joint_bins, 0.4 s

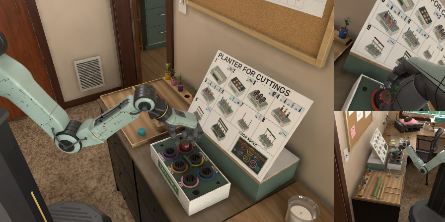R joints 90 25 105 11 -90 -15, 139 -617 873, 0 -7 -100, 32 -94 6, 37, tips 19 28 148, 31 84 150, 8 85 150, -13 49 77. Torso joints 546. Base. Camera -651 -656 1604, 79 10 -60, 11 -99 -2

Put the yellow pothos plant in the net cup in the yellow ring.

123 141 139 125 105 136 82 128 128 128 128 128 128 128 128 128 128 127 129 128 128 128 128
